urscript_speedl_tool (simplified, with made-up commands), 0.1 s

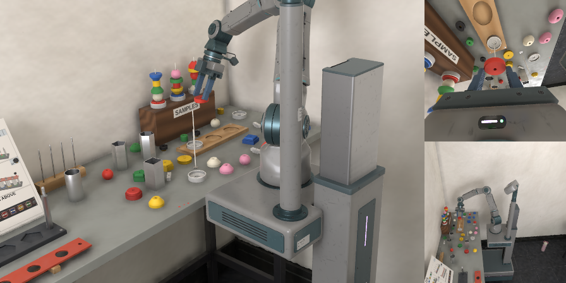R -68 590 1836, -35 91 -23, 54 -1 -84, 49. Base. Camera 789, -2 39 92, 100 5 0

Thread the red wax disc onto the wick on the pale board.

speedl(in_tool([-0.069, -0.004, 0.043, 0.00, 0.00, 0.00]), a=5)
rq_move(165)
set_base([0.000, 0.000, 0.00])
